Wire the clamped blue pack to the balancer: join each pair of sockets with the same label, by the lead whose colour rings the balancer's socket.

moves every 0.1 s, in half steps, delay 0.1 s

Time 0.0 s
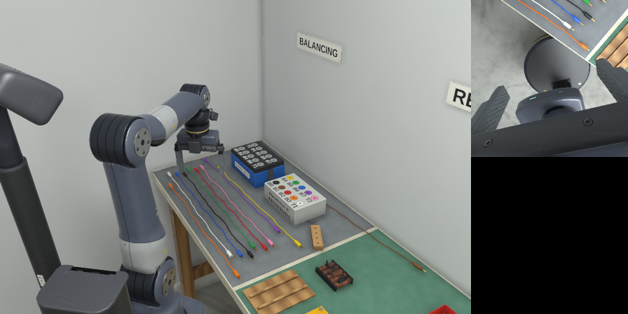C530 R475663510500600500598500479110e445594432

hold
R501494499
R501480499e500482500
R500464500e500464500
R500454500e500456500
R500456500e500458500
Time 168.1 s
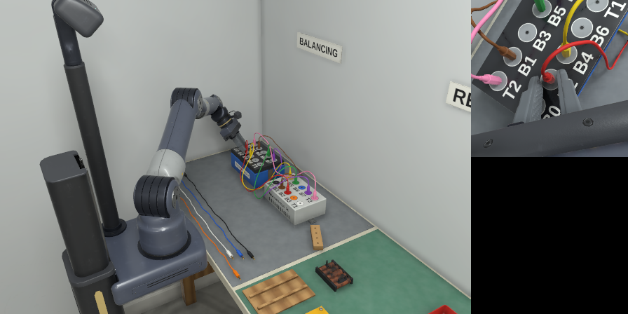C530 R509717644555581482469499405021e460635579

R494474500
R484430502
R476404501503502503500
R474406494508504507500
R469438486512508513500
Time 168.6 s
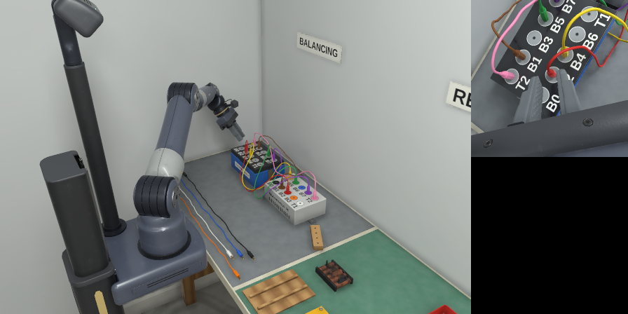C530 R506702644554583483468500405020e458629576

R455476478517512522500
R445508475522514528500
R445522475523514528500
R449528476523514528503
R452528479523514528500
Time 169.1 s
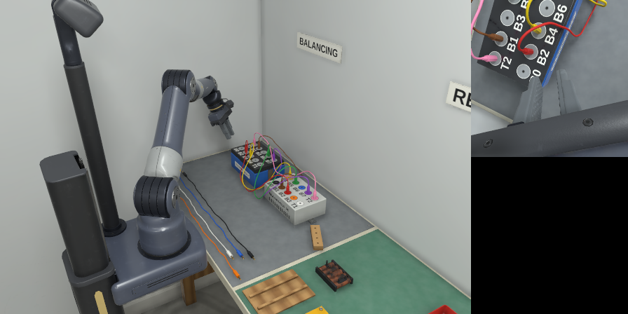C530 R493700639534594494457509410022e456615567

R453526482523514528500
R453526482525514529500
R455526483523514528500
R457524484523514528500
R457524484523514528500
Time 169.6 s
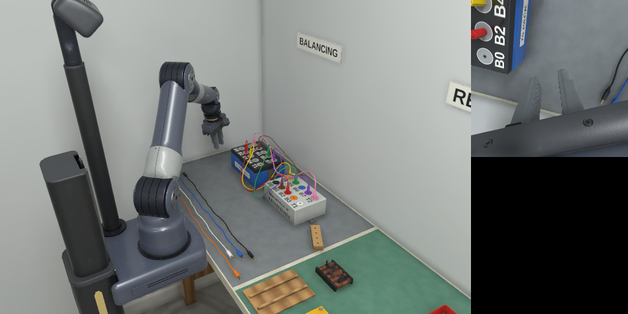C530 R481708635509599513443515419023e457607558

R458522482523514528500
R457522484523514528500
R459520484524512526500
R457522484524512526500
R457522484523514528500
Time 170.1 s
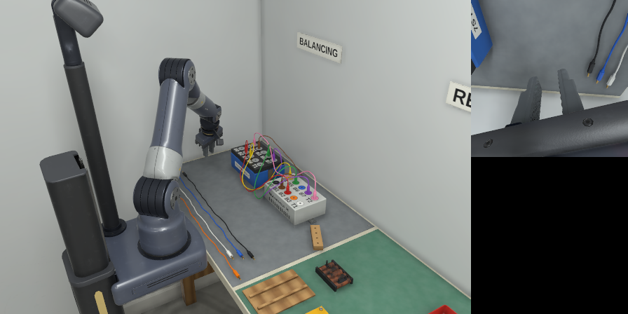C530 R470714631489594532431516430023e458602553

R457522484523514528500
R458522482523514528500
R458522482523514528500
R460522482523514528500
R460524482522514528500
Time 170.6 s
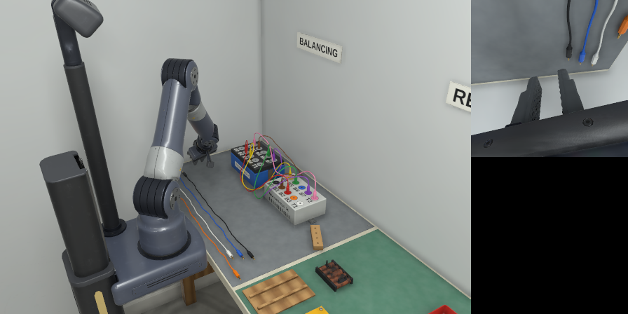C530 R457721627471578556418509444023e460603553

R461526485522512526500
R468528488521510523500
R481530493519510518500
R491524496514508514500
hold
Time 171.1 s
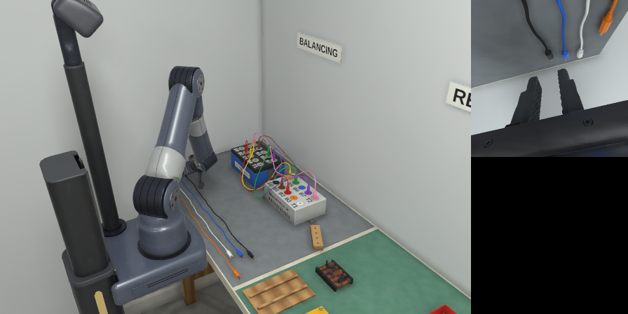C530 R449729624463559571411501454023e464611561

hold
hold
hold
R485512528500500500496
R469528559500500500494
R465536564500498500500
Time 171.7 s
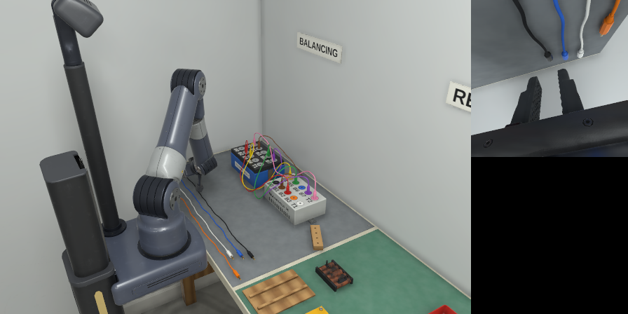C530 R448731626462557573411500454022e464615565

R472532551
R483530532
R490528515
R497524503
R500518500
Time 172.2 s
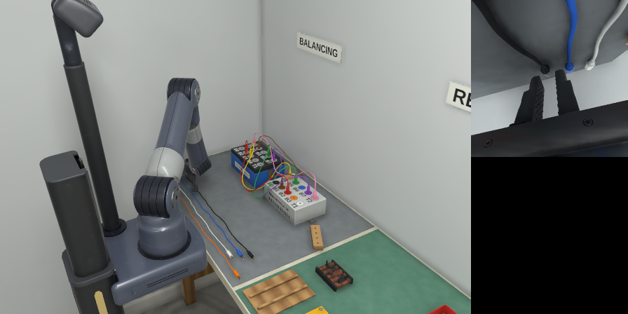C530 R442740638462557572411500454017e459625574

R501510498
hold
hold
R501504498498500499483
R501502498
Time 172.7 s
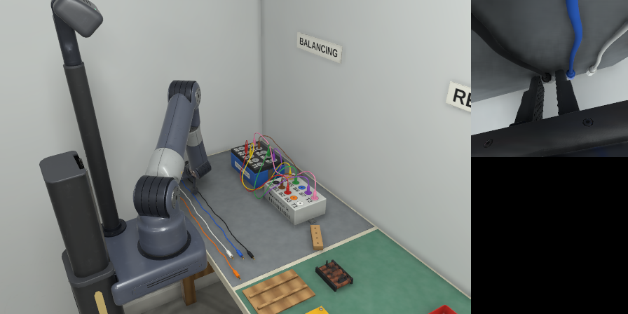C530 R442741639462556573411500453017e459627575

hold
hold
hold
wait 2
R497482497
R497458497498498499500
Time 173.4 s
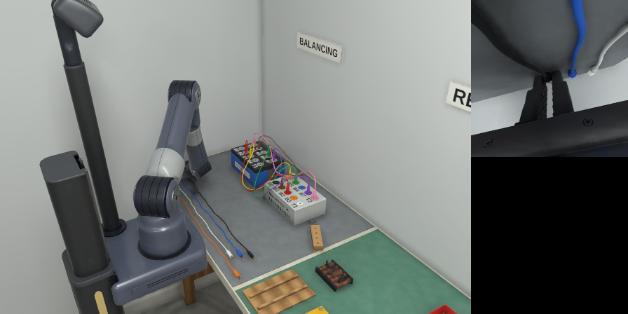C530 R442741639462557573411500454010e459627575

R503430499496486499500
R509418499493474495500
R520416503490470492500
R530422505487468491500
R540432507485468488500
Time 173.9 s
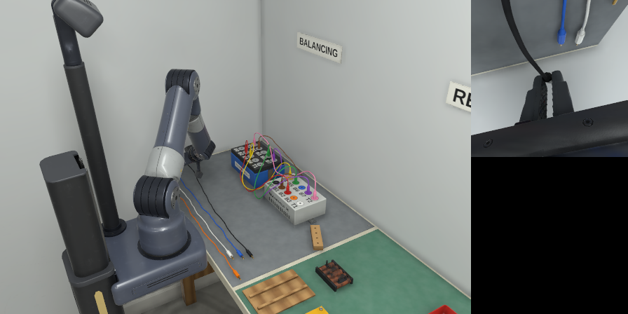C530 R443727639455561565418500443010e460613564

R544442508482468485500
R547450507482472480500
R548454508481474478500
R547458507481478476500
R547460507480478473500
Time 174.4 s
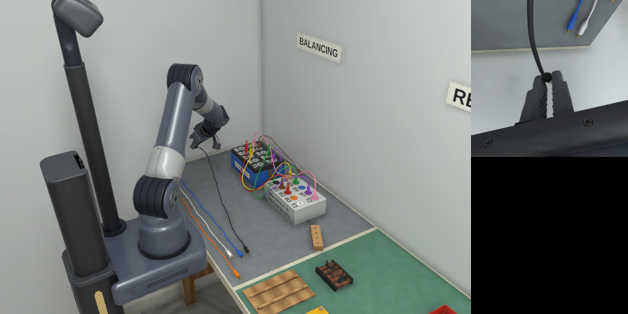C530 R455709642450577539439500421010e463608559

R545462506482480469500
R545466506484484470500
R547466507484486470500
R547468507482486468500
R547472507483486466500
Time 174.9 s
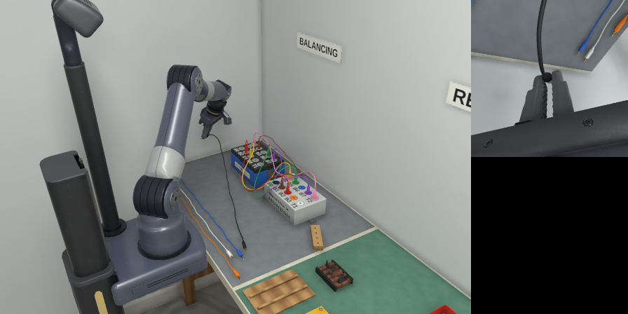C530 R467700644466592519452500413010e462610561

R548474508485488466500
R550478509487490467500
R550482510485492466500
R550484510486492465500
R551486511486492463500
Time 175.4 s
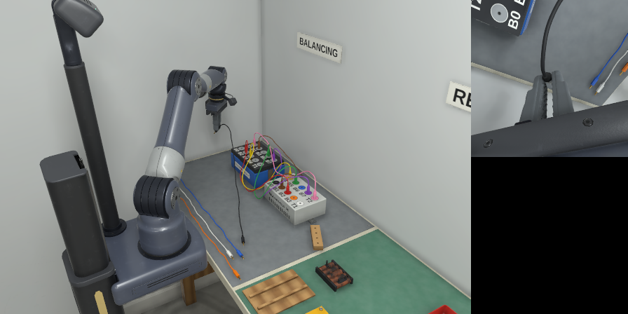C530 R480693647495600502461500408010e461617567

R551490511488494463500
R553496512488494463500
R554504510488496463500
R550512510488496465500
R542524508488496463500
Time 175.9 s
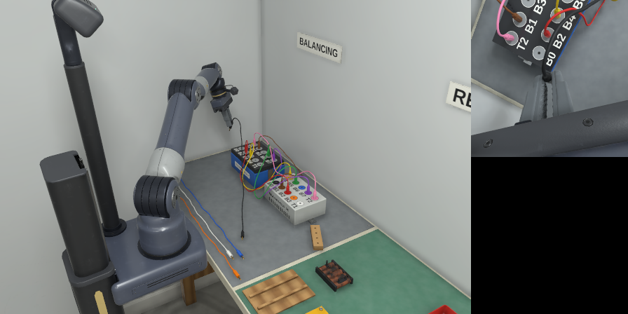C530 R496691651531594489467500406010e459627575

R535536505488496463500
R521550502492498476500
R508560501496500488500
R503554497
R500544496
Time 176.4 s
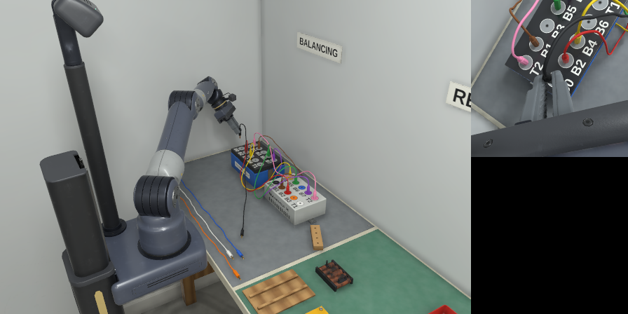C530 R504701653553583482469500405010e457639581

R499522497
R499506497
hold
hold
hold
R503508497501500498500
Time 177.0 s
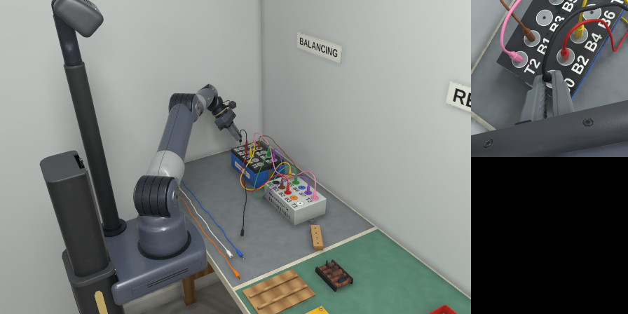C530 R504709653554582482469500405010e457641582

R507518498500500496500
R505520498
R501514498
R500512496
R500510496
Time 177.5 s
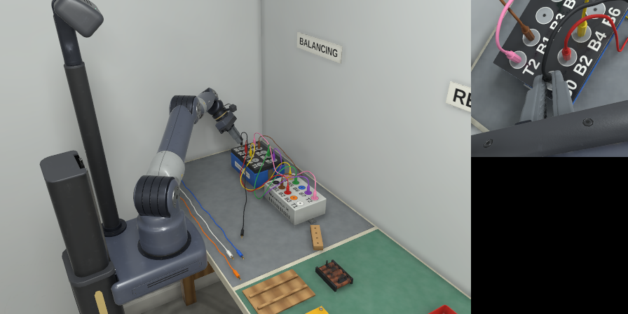C530 R505713653555581482469500405010e457643583

R501504498
hold
hold
R501508498
R501514498
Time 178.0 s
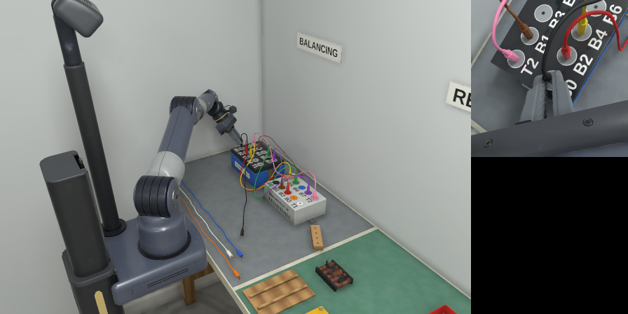C530 R505714653556581482469500405010e457644583

R501522496501500503500
R501528496
R501528496
R501532496500498504500
R501532496
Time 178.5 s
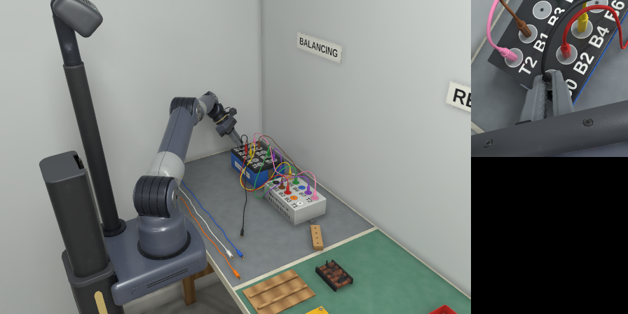C530 R505716653556581482469501405010e457645583

R501524496500500504500
hold
hold
R501510496501500503500
R499498497500500500500
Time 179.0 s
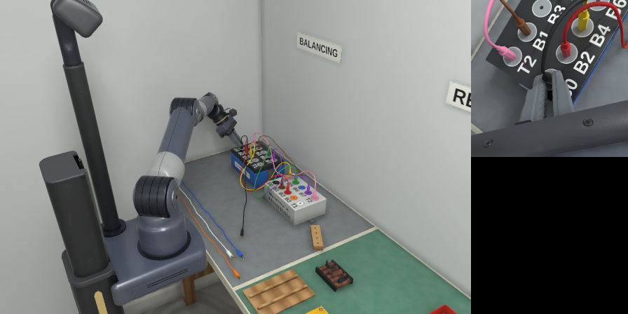C530 R505717653556581483469501405010e457645584

R499494497
hold
hold
R499494497500500500510
hold
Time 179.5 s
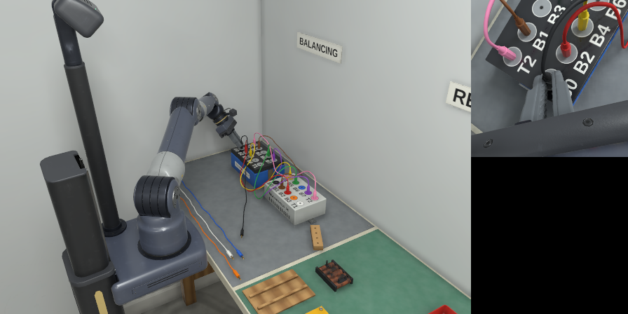C530 R505717653556581482469500405010e457645583

hold
hold
R494476500
R484434502
R481404499499498502500
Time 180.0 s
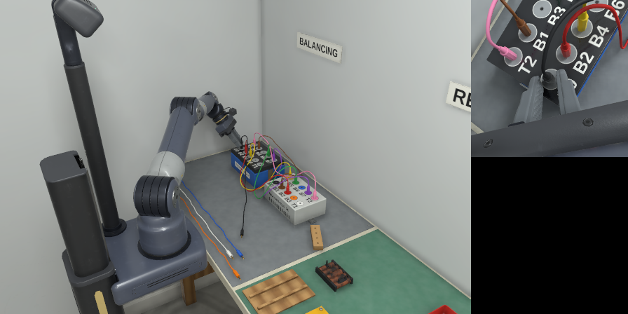C530 R505716653556581482469500405020e457644583

R487398489496494505500
R494418470491488512500
R496444445487482518500
R498468426483478521500
R496484421482478523500
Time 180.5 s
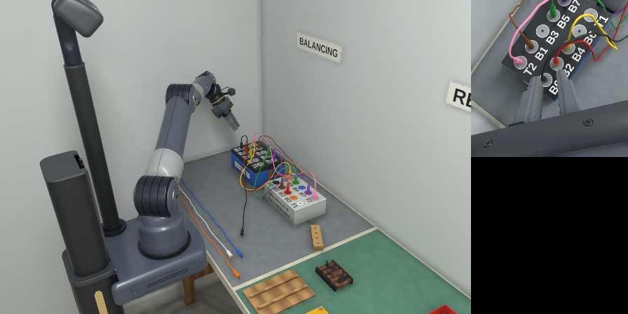C530 R502693647550584482478492403020e456628576

R495494425482478523500
R496500426482478523500
R496500428482476523500
R498500428482476523500
R497498430482478523503
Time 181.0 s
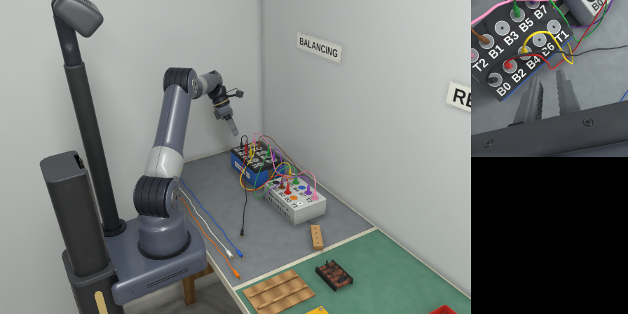C530 R501692627536590477503474403020e459612563

R497498430482478523500
R496498432482478523500
R496500432482478523500
R498500433482476523500
R498498433482476523500
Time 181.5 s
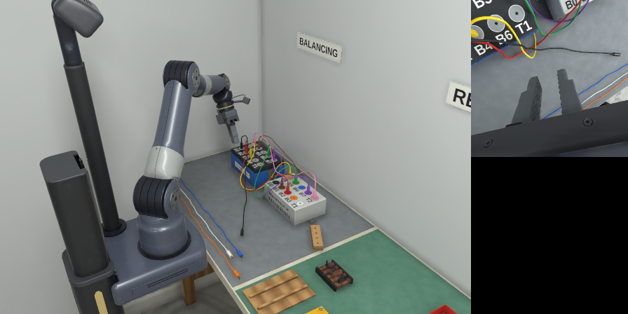C530 R500692609522592468530463412023e461604555

R498496433481476521500
R496498432481478523500
R496498432482478523500
R498500433482476523500
R498502433482476523500
